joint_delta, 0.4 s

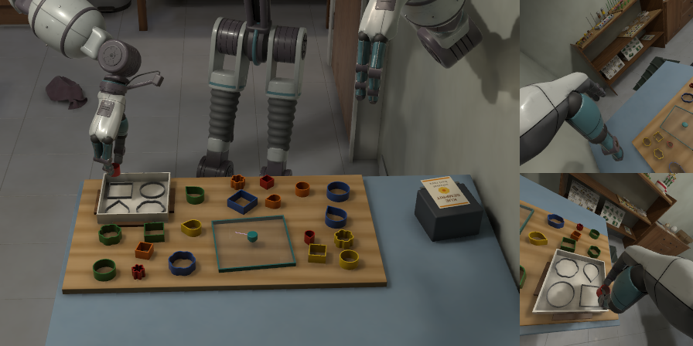R joints 85 53 -102 120 -153 69 -90, 607 -170 882, 0 0 -100, 100 -8 0, 12, tips 21 34 153, 23 79 155, 9 55 81. L joints 66 48 -12 101 51 -103 17, 714 441 1279, 0 0 -100, -100 0 0, 119, tips 21 13 152, 30 -130 154, 6 -130 154. Torso joints 539. Base. Camera 2160 613 2077, -79 -21 -58, -27 96 1

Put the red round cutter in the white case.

R491416502510494589567488t501507499i501493498m500500500 L500500500501500500501500 B500500500
